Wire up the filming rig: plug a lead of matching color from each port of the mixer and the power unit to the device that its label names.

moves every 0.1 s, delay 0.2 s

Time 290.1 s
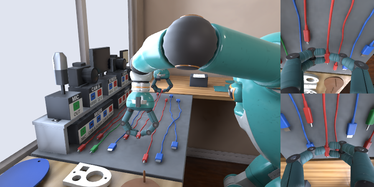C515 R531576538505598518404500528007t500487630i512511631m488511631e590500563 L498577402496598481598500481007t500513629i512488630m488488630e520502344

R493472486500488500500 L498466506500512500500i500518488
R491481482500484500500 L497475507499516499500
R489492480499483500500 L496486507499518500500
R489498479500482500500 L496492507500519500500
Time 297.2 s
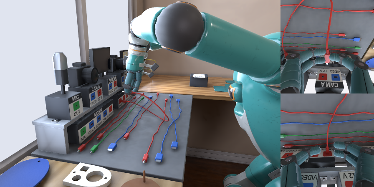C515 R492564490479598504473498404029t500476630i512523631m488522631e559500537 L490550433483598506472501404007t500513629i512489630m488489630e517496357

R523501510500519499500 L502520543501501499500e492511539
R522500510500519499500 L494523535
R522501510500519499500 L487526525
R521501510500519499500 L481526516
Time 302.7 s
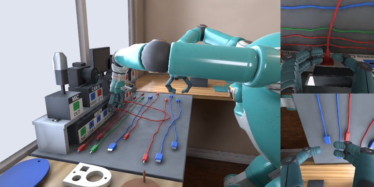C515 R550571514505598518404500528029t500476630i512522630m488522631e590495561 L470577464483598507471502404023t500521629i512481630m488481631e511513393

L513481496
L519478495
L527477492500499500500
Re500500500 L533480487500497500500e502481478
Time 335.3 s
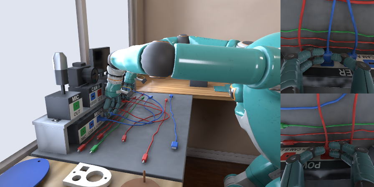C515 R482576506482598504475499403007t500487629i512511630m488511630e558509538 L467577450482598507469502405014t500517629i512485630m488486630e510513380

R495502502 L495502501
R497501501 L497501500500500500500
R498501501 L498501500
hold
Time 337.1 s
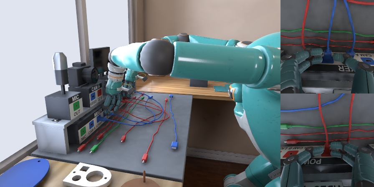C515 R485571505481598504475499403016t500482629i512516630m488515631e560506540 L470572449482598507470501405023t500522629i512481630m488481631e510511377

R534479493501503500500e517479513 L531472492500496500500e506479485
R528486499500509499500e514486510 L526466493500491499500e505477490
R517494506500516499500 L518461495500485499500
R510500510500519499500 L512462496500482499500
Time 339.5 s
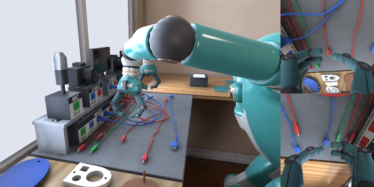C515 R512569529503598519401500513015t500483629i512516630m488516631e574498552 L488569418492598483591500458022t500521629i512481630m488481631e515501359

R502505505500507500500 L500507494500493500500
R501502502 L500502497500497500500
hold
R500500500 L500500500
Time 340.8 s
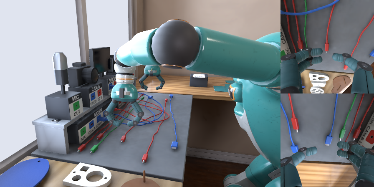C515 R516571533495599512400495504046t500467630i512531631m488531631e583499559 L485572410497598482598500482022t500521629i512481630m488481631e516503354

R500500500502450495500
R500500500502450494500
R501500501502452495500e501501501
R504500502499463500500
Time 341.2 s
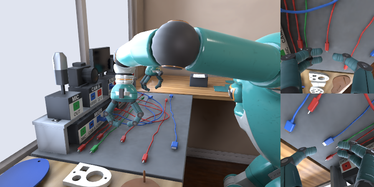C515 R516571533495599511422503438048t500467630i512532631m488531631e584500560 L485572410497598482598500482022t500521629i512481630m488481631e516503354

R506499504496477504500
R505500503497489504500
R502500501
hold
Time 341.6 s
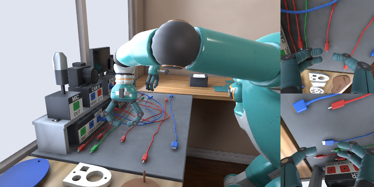C515 R517571535489599506460501408048t500467630i512532631m488531631e590501563 L485572410497598481598500482022t500521629i512481630m488481631e516503354

hold
R496509501
R493518502
R492522502
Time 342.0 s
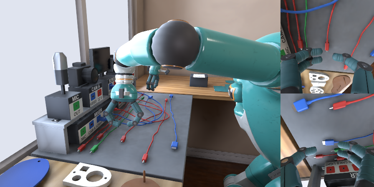C515 R517572535488599506460501408048t500467630i512532631m488531631e590501563 L485572410497598481598500482022t500521629i512481630m488481631e516503354

R493520502499500500500
R496515501
R499511501500500500500e496501498
R499508500
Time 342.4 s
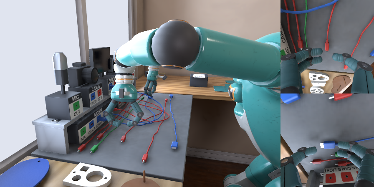C515 R514580536489599505460500408048t500467630i512532631m488531631e587505562 L485572410497598481598500482022t500521629i512481630m488481631e516503354

R501506499
R507504498
R513502497
R515500496
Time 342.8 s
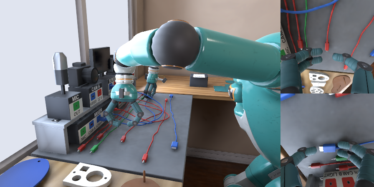C515 R514583535489599505460500408048t500467630i512532631m488531631e586505562 L485572410497598481598500482022t500521629i512481630m488481631e516503354

R513498497
R507492498
R502486499
R500483500
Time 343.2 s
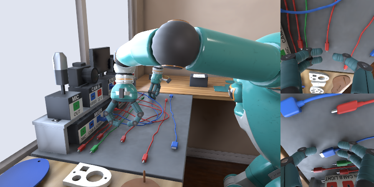C515 R520583534489599505460500408048t500467630i512532630m488531631e590505564 L485572410497598482598500482022t500521629i512481630m488481631e516503354

R500484500
R500490500
R500496500
hold
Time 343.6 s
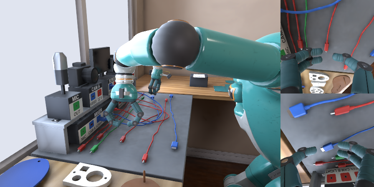C515 R520576534489599505460500408048t500467630i512532630m488531631e591503564 L485572410497598481598500482022t500521629i512481630m488481631e516503354

hold
R499498499502505498500t500504500i500496500m500496500
R498495497504510496500t500510500i500495500m500495500
R498493495505512494500i500495500m500495500
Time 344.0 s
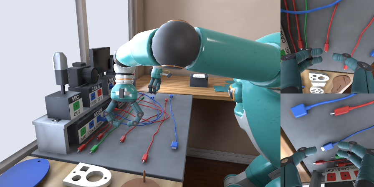C515 R520576534489599505459501409047t500467630i512532630m488531631e591502564 L485572410497598481598500482022t500521629i512481630m488481631e516503354

R498494496505516494500t500505500i500495500m500495500e482492488
R499497498503531499500t500502500i500495500m500495500
R499498499501546504500i500496500
R500500500500553507500t500499499i500498499m500498499
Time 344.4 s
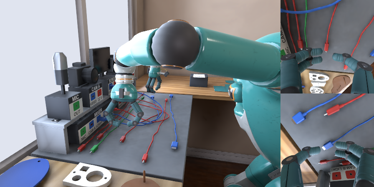C515 R519573532499599513440510421032t500476630i512525630m488525631e585500560 L485572410497598481598500482022t500521629i512481630m488481631e516503354

R500500500500554508500t500506496i500494497m500493497e500497499
R500500500500555508500t500500499i500498500m500498499
R500499499500552506500t500505498i500495499m500495499
R499497498503539501500t500498502i500502502m500503502
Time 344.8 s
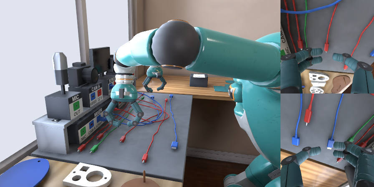C515 R519573532499599514401501486024t500479628i512520629m488520629e584500559 L485572410497598481598500482022t500521629i512481630m488481631e516503354

R498494496506524496500
R498495496504512496500
hold
hold
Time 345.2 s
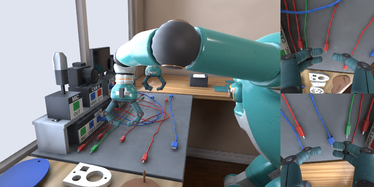C515 R519571531507598518407500536026t500478629i512521630m488521631e580499557 L485572410497598481598500482022t500521629i512481630m488481631e516503354

hold
R499502501500496500500 L499509500500502500500m500501499
R498505502500492500500 L499519499500504500500t500499501m500501500
R498507502500490500500e500500500 L500522499500504500500
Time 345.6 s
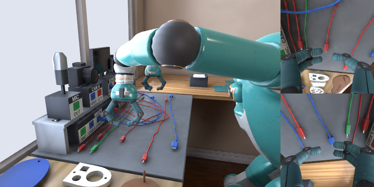C515 R519571531507598518406500535027t500477629i512522631m488522631e579499556 L485573410497598482598500481022t500521629i512481630m488481631e516504354

R497508502500489500500 L500519500500503500500t500499500
R497508502500488500500 L500514500
R497508503500488500500 L500512500m500499500
R498507503500488501500 L500509500
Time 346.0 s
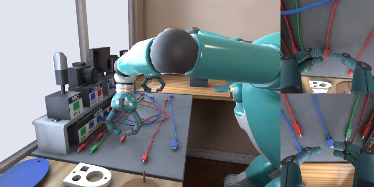C515 R518574532505598519403500522027t500477629i512522631m488522631e578499556 L484581410496598482597500477021t500520630i512481630m488482631e515507354

R498508502500488501500 L500507500
R498509502500490500500 L500504500
R498510502500492500500
R499511501500495500500 Li500500501
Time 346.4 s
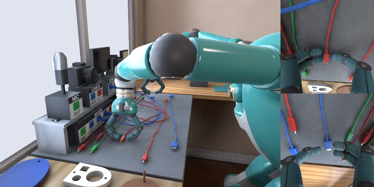C515 R517578533500598520400500503027t500477629i512522631m488522631e579502557 L484585410496598482597500477021t500519629i512482630m488481631e514509354

R500511500
R500510500
R500508500 Li500500502
hold
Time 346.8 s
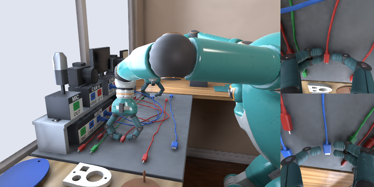C515 R516582534500598520400500498027t500477629i512522631m488522631e579503557 L484585410496598482597500477021t500519629i512482630m488481631e514509354

R500502500
hold
Ri500501501 Li500499501
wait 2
Rt500506500i500496501m500495500 L500501499t500495501i500505501m500505500
R501500500t500505500 Lt500495500i500505500
Rt500505500i500496501m500495500 Li500505500m500505500
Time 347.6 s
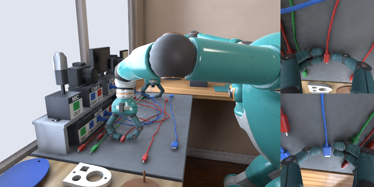C515 R516584534499598520400500499027t500477629i512521630m488522631e578504557 L484584410496598482597500477021t500519629i512482630m488481631e514509354

Rt500503500i500496501m500495500 L500501499t500497500i500505500m500505500
Ri500496501m500495500 Lt500497500i500505500m500505500
Rt500498499i500500501m500499499 Lt500502500i500500501m500501500
R500501500t500506495i500494497m500493496 Lt500494495i500505497m500506496
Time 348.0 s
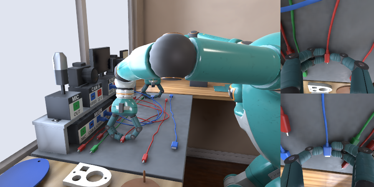C515 R516583534499598520400500499017t500482630i512516631m488516631e578504557 L484584410496598482597500477010t500514630i512488630m488487631e514509354

Rt500515490i500488493m500487492 Lt500485489i500511493m500512492
Rt500521486i500483490m500483490 Lt500479485i500516490m500517489
R500499500t500520487i500484491 L500499500t500481486i500516490m500516490
R500493500t500521486i500483490m500482490 L500494500t500480486i500518490m500517490e500493501
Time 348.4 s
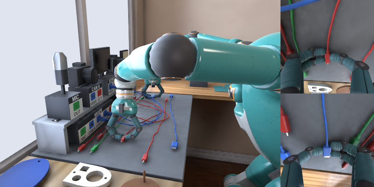C515 R517584534500598520400500499015t500483628i512515630m488514630e578504557 L484585410496598482597500477008t500513628i512489630m488489630e514509354

R499487500i500482490 L500487500t500480485i500518489
R499483500 L500482500
R500483500e503489499 L500483500m500518489
R500489500e502492499 L500489501
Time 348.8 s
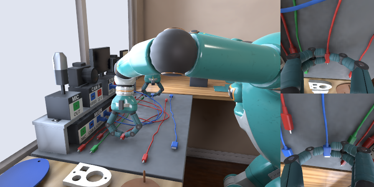C515 R516580534500598520400500499014t500484629i512515630m488515630e579503557 L484581409496598482597500477007t500513629i512489630m488489630e515507354

R500496500
hold
hold
hold
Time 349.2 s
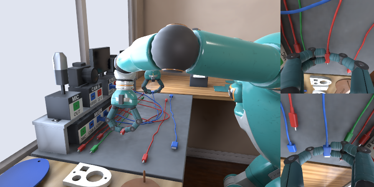C515 R516576534500598520400500499014t500484629i512515630m488514631e580500557 L484577410496598482597500477007t500513629i512489630m488489630e515505354

R499490495 L501489505
R497478489500499500500 L503477511500501500500
R495469483500495500500 L504467516500506500500
R495468480500491499500 L505465518500511500500
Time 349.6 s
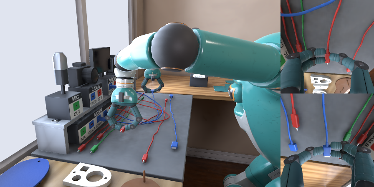C515 R516573532500598520400500499014t500484629i512515630m488514631e580500557 L485574411496598482597500477007t500513629i512489630m488489630e515505354

R495475482500488500500 L503473515500515500500
R496485486500485500500 L502484510500518500500
R497491487499484500500 L501490508500519500500e501493503
R498491487499485500500 L501491508500520500500
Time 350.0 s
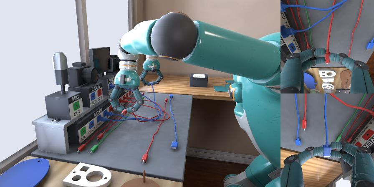C515 R514562525497598519401500484014t500484629i512515630m488514631e578495554 L486562418493598483592500460007t500513629i512489630m488489630e515500358

R498491488500485500500 L502491508501520500500
R497491488500484500500e498494496 L502491507501519500500
R497491488500484500500 L501491507500519500500
R497491489500485500500 L501491508500519500500
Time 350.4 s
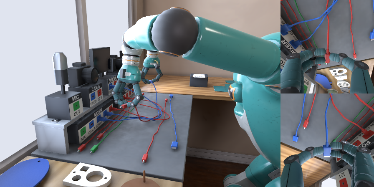C515 R513558519493598518408500461014t500484629i512515630m488514631e577494553 L487558421488598486576500435007t500513629i512489630m488489630e516497358

R497491489500485500500 L501491508500519500500
R498490489499485500500 L501490508501519500500
R498490488499484499500 L501491507501519500500i500518487m500517490
R497491488500484499500 L502491507500519500500
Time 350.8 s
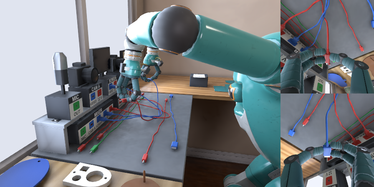C515 R511554514489598516419500441014t500484629i512515630m488514631e576492551 L487554424485598491554500416007t500513629i512489630m488489630e516496358

R497491488500485500500 L501491507500520500500
R497491489500485500500 L501491507500520499500e501496501
R498491489500484500500 L501491507500519499500e502494500
R497491488499485500500t500520486i500481488 L501490508500519500500e501497500
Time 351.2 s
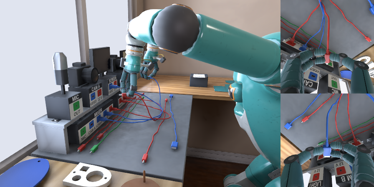C515 R510550509486598512435500424014t500484629i512515630m488514631e575491550 L488550428483598496527501404007t500513629i512489630m488489630e516496358

R497491488499485500500 L501490508501519500500e500500500
R497491488500484500500 L501491508501519500500e500500500
R496491489500484500500 L500492507500519500500e500499502
R493493490500486500500e496496494 L498493508500518500500e499500503
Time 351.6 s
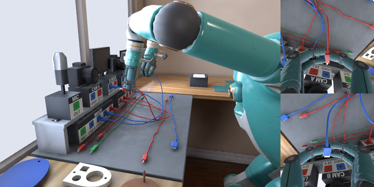C515 R509546504484598508454500411014t500483629i512515630m488514630e574490549 L488546431483599502499502400007t500513629i512489630m488489630e517494359

R483500496500488500500 L488501509500515500500e497503507
R472507501500491500500 L477510510500511500500
R468514505 L472517509500506500500
R469515507 L473518509
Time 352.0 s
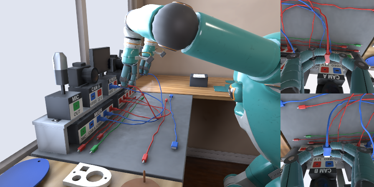C515 R503544501482598505473500404014t500483629i512515630m488514630e571490546 L485545435484599506475502403007t500513629i512489630m488489630e516495360

R477513507500500501500 L478515506
R484510505 L485510504
R492505502 L492505502
hold
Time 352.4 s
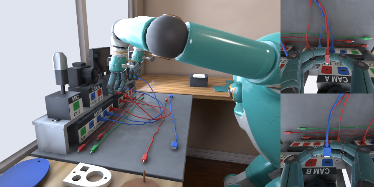C515 R492550504482598505475500403014t500483629i512515630m488514630e565495542 L474551438485599507471502404007t500513629i512489630m488489630e513500366

R500500500
hold
R499500501 L499500500
R494500502500500501500 L494500502
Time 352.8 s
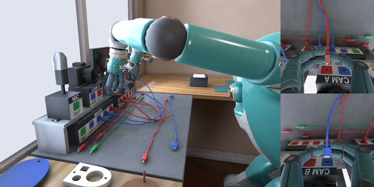C515 R490551504482598505475500403014t500483629i512515630m488514630e564496541 L473552439484599507471502404007t500513629i512489630m488489630e513501367

R490500503500499502500 L489500503
R489501503500499502500 L488500503
R490501503 L489500503500500501500
R492500502500500501500 L491500503
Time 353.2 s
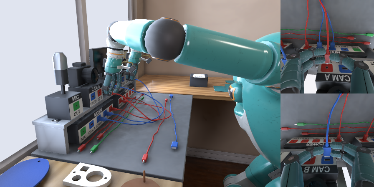C515 R487551505480598505476500403014t500483629i512515630m488514630e563496540 L470552440484599507471502404007t500513629i512489630m488489630e513501369

R493500502 L493500502
R494500502e497499496 L494500501t500480485i500519486
R494500502e497497495 L494500502
R493500502 L493501502
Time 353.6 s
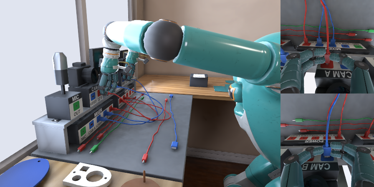C515 R484551506479598505476499403014t500483629i512515630m488514631e562497539 L467552441484598507471502404007t500513629i512489630m488489630e512502372

R491501502 L491501502
R490501502 L490501502
R490502503 L490502502
hold
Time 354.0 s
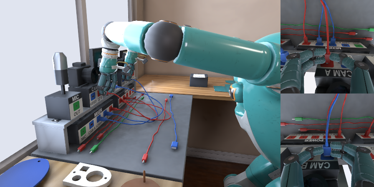C515 R483551506479598505476500403014t500483629i512515630m488514631e561497537 L466552441484598507471502404007t500513629i512489630m488489630e512502374

Li500518489m500518488
R496501501 L495502501
R498501501 L498501500
L499501500
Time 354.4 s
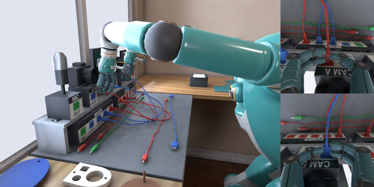C515 R482551506479598505476500403014t500483629i512515630m488514630e560497537 L464552441483598507471502404007t500513629i512489630m488489630e512503374

R498501501
hold
hold
hold
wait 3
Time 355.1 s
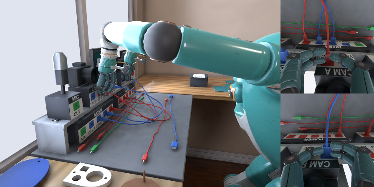C515 R482551506479598505476500403014t500483629i512515630m488514631e561497537 L465552441483598507471502404007t500513629i512489630m488489630e512502374

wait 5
R499501500t500518489i500484489m500484491 L499500500t500482487i500516490m500515490
R499500500t500508496i500493496m500493497 L500500500t500492495i500507496m500507496
Rt500499500i500500501m500500501 Lt500501500i500499500m500500501
Rt500498500i500502500m500502500 Lt500502500i500498500m500498500
Rt500497500i500503500m500503500 Lt500503500i500497500m500497500
Rt500496499i500504499m500504499 Lt500504500i500496500m500496499
